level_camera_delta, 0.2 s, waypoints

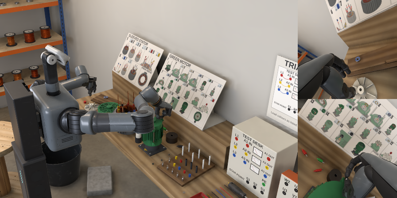R 82 1111 1804, -1 100 -1, 83 1 56, 0, tips 17 33 107, 25 54 109, 6 44 67, -13 41 59. L -383 1174 2236, 0 100 -1, -22 -1 -98, 36, tips 17 -20 123, 26 -73 125, 6 -73 125, -13 -40 67. Base. Camera 1292, 0 48 88, 100 0 0

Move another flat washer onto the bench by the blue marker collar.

R500495499500500500501t501504499i500496498m500501498r500500500 L500500500500500500499t500500500i500501500m500500500r500500500
